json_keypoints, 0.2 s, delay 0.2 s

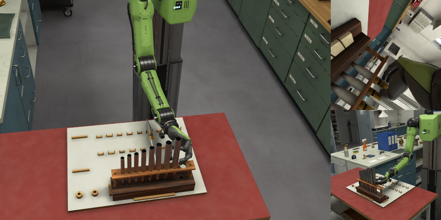R 677 -218 1079, 79 -61 1, 61 79 0, 26, tips 15 26 124, 24 67 125, 6 68 125, -10 38 65. Base. Camera 1470 -638 2167, -67 30 -68, 35 93 6
{"arm": {"points": [581.9, -145.6, 1076.9, 663.3, -236.8, 1078.7, 691.2, -200.2, 1078.5], "thumb": [14.6, 26.1, 124.3], "index": [24.1, 66.6, 125.0], "middle": [6.5, 67.6, 125.5], "ring": [-9.6, 38.1, 65.1]}, "base": [0.0, 0.0, 0.000]}

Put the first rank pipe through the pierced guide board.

{"arm": {"points": [576.6, -140.7, 1083.2, 658.2, -231.5, 1085.0, 685.6, -195.7, 1084.9], "thumb": [14.6, 27.0, 124.3], "index": [24.1, 66.5, 125.0], "middle": [6.5, 67.6, 125.1], "ring": [-9.6, 39.4, 65.8]}}
